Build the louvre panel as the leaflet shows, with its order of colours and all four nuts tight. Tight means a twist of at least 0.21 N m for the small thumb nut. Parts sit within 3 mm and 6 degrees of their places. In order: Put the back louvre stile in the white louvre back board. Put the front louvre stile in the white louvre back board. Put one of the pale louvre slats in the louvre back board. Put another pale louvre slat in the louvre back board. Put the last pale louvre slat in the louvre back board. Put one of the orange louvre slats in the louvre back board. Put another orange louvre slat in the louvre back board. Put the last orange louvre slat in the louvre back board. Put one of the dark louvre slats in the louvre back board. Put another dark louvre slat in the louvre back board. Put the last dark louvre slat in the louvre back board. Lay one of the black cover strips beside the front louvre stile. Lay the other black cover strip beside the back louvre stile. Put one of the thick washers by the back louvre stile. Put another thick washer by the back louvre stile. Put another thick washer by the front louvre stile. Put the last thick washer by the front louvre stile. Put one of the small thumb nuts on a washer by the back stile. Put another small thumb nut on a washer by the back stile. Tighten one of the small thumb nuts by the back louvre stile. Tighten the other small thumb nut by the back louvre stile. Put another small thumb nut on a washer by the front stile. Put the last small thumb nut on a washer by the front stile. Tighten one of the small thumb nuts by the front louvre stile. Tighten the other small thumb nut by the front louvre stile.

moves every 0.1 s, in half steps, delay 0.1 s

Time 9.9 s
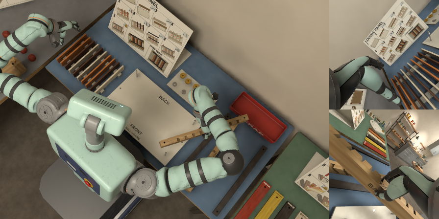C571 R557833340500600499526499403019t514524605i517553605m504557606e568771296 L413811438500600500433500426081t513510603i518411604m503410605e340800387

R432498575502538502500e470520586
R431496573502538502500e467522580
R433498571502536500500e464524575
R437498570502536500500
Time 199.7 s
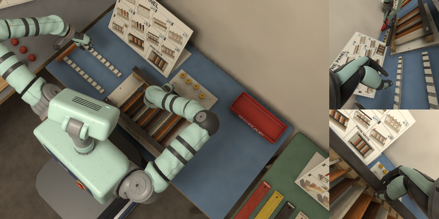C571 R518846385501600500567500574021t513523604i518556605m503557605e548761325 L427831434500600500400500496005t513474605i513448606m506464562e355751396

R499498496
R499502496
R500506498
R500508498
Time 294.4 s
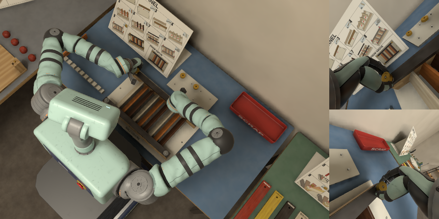C571 R552849355500600500588500453020t513523604i520555605m505556605e559765311 L484850416499600499433499426020t513478604i519445605m506447604e399797425

R499498496500604500500 L500498498500608498500
R497496496500598500500t501514496i499495499m500494498e503546504 L500496498500604498500t500485496m500504499
R497496496500596500500t501513496 L500496500500600498500t500486496
R497498496500598500500t500513496 L500496500500598498500
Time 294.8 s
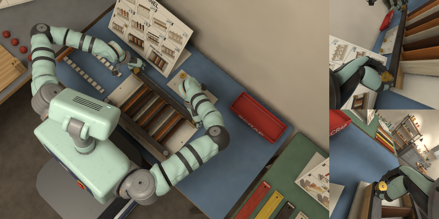C571 R552849355500600500526500404020t513523604i520556605m505556605e559773314 L484850416499600500400499498020t513477604i520445605m505446604e391788425

R497498496500600500500 L500496498500600498500t499487496
R497496496502604500500t499512497i499495499 L500496498498606498500t499488497
R495496497502606500500 L500496498498610500500
R495498497500606500500m500495498 L499496496500610500500
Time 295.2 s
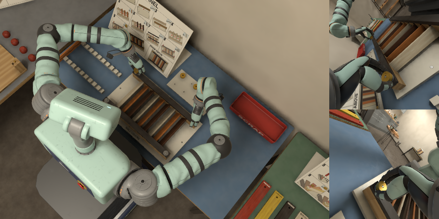C571 R552849355500600500450500413020t514523604i520556605m505556605e562783308 L485850416500600500427499568020t512477604i520444605m506445605e398792426

R498498498500600500500t500507498i500498499m500498499 L499496496500604498500t500494498i500504499m500502499
R496496499502590500500t500501500i500501500m500501500e513558432 L498496498500594500500t501500500i500499500m500500501
R496496499502566500500t501499500i500501500m500501500 L498496498500568500500t500501500m500499500
R498498498500530500500t501499500i500502500m500502500 L498496498500532500500t500501500i500498500m500498500
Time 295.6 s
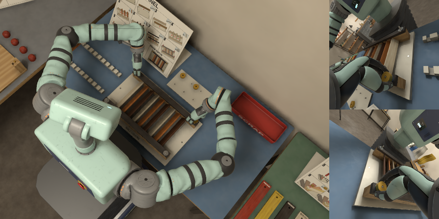C571 R552849355500600499407500464021t513522605i520556605m505556605e567795293 L485850416501600500488500599020t512478604i520444605m506445605e416795426

R496498499502488500500t501499500i500503500m500503500 L496498499502488502500t500502500i500498500m500498500
R496498501502448500500t500498500i500503500m500503500 L496498501500448502500t500502500i500497500m500497500
R496498501500418500500 L498498500500420500500t500502500
R498496498500400500500t500498499 L498498500500402498500e419494504
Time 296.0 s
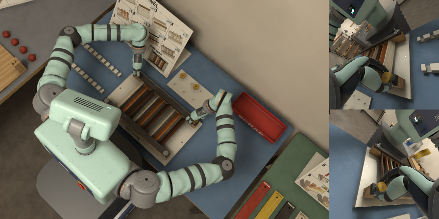C571 R552850355500600500406500467027t514519605i520559605m505559605e566795294 L485849416499600500491500600026t512480604i520441605m506443605e415795426

R498494498500394498500 L498498500500394498500m500499500
R500494498500390498500t500499500m500501500 L498496498500390498500m500499500
R501496496500392498500t499500500 L498496498502392498500m500498500
R501496496500396498500i500501500 L498496498502396498500t501501500
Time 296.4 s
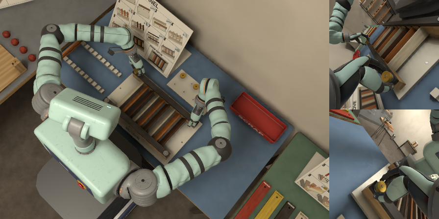C571 R552850355499600500457500410030t514517604i520560605m505560605e562783309 L485850417499600500423499564028t512481604i520440605m506441605e398791426

R502496498500400500500 L499494496500402498500m500499500
R502496498500402500500 L501496494500406498500e485514495
R502498498500404498500 L501496496502404498500
R500498498500400498500e501470494 L502496498502398498500
